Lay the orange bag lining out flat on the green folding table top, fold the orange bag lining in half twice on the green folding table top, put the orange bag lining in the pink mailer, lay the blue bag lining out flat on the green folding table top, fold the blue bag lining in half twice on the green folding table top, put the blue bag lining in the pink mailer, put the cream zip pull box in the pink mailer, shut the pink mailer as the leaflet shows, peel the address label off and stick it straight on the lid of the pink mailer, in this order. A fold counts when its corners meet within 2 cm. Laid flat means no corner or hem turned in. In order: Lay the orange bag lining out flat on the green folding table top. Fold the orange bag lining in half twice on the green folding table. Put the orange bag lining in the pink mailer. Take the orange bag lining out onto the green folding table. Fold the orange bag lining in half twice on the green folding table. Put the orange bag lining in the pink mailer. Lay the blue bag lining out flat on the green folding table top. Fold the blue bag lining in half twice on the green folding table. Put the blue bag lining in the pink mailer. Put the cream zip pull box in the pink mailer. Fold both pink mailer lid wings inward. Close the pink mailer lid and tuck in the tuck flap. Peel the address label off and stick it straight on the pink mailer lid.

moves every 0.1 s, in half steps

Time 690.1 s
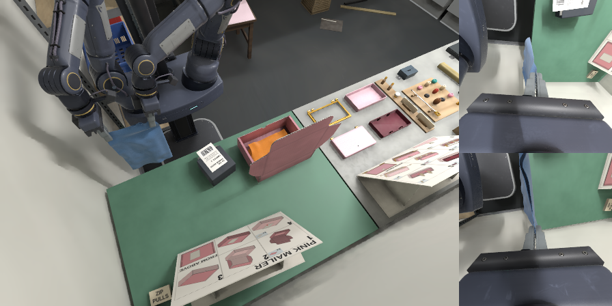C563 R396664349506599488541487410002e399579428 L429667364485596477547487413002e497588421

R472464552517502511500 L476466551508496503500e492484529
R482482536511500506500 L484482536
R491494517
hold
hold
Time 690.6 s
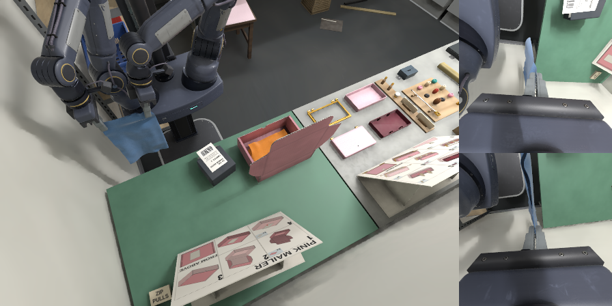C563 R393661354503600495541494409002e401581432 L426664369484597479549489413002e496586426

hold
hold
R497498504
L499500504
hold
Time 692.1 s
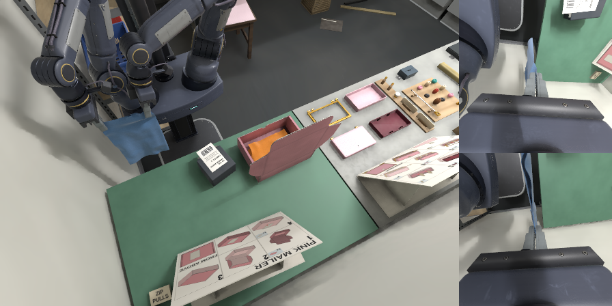C563 R393661354503600495541494409002e401581432 L426664369484597479549489413002e496586426

hold
hold
hold
R497528504500500502500 L500526502
R499560504501498504500 L497554504502500502500
R499584504e502492460 L497576506501500504500
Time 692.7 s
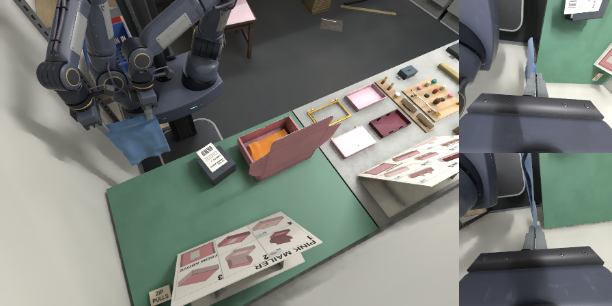C563 R393667355501600495541495409002e400580430 L426669370484597480549490413002e496587423

R500592502501498504500 L499584504499500506500
R502596500 L502588500
R503596496498498502500 L503588496499500504500
R505588491496500499500e498498419 L503584490499500504500
R511580483494502499500 L509580483497500504500
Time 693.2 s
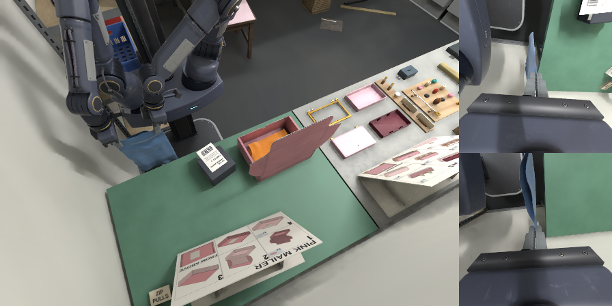C563 R394692353499600495542496410002e400578412 L426692368480596479549491413002e494591413

R516572472492502499500 L514572472
R520562461488502496500 L520564461498498502500
R527548443488504496500 L529552444496498501500
R533534428488504496500 L535536430496500499500
R541520419488502496500e533528440 L540520421
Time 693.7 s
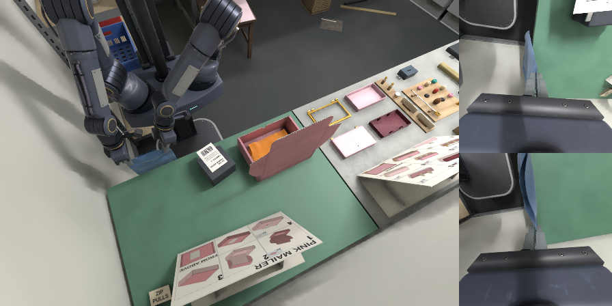C563 R400707341501599487540488409002e404583390 L432708356479595477550490414002e493600402

R541508417490500497500 L541510417496500499500
R541500417490500499500 L543500419494500499500
R539494419490500499500 L540496423494502497500e521530481
R538490425490500497500 L535490428496502497500e515526484
R535486428492500497500 L533486430497502495500e513526484
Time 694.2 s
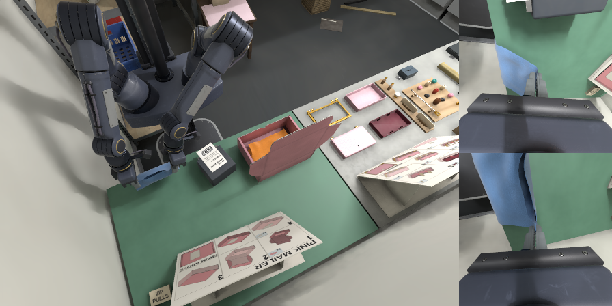C563 R411708319503598479539480410002e412589380 L443709335480595474548487414002e500609396

R532482432492500497500 L532482434495502495500
R532478432492498499500 L532480434495502495500
R530478438494498499500 L529480440495502495500
R527480443494498499500e521520483 L526480445495502495500
R515488466e514514490 L517488468
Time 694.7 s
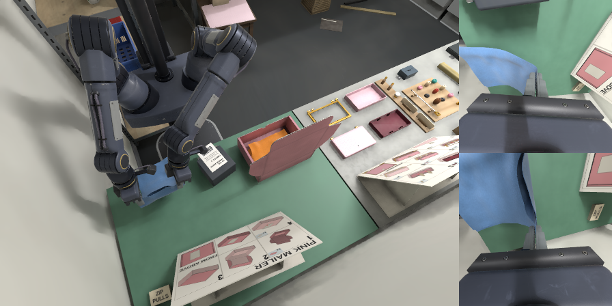C563 R419703302504597474540475412002e417594375 L451704318484594471546481413002e502615392

R506494489e507506495
Re500502498
hold
L500498502
hold
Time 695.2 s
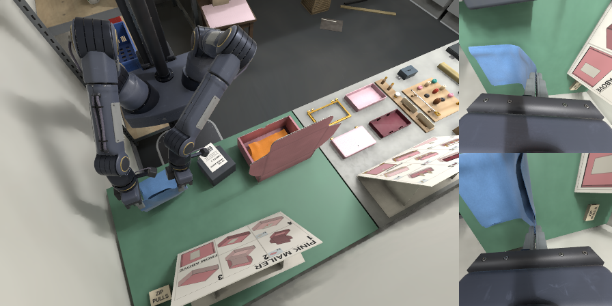C563 R419703301505596474540474412002e417594375 L452704316484594470546481413002e502615392

hold
hold
R497506510496496501500 L491506519492500499500
R493516519493490503500 L482514538484500496500
R487526532490488500500 L476522551479500495500
R482532538486492498500 L474526553477502494500
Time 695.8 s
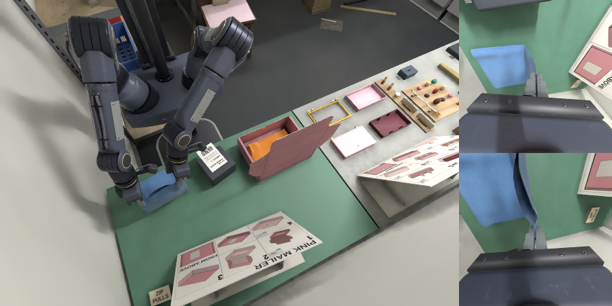C563 R418706304505595470545471415002e415593375 L449706322486591462545472416002e499609395

R480534535484498498500 L475528545479504495500
R483528532484502496500 L479526535482506495500e413462511
R483526532487504494500 L481526532484506496500e401468511
R481524530486504496500 L483524532486506496500e428482505
R484522526488502496500 L487524530488504496500e485506492
